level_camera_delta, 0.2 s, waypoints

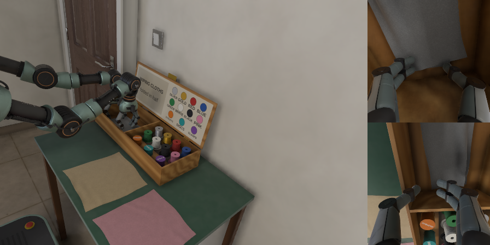R -198 640 1020, -6 100 6, 75 0 66, 32, tips 0 -26 145, 12 24 146, -12 24 147. L -297 707 1208, 1 100 2, -89 2 -46, 57, tips 0 38 145, 12 -36 147, -12 -36 146. Base. Camera 736, 6 50 86, 99 -13 0

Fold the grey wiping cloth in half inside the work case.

R500500500500500500501t500500500i500500500m500501500 L500503500500500500501t500500500i500500500m500500500 B500500500
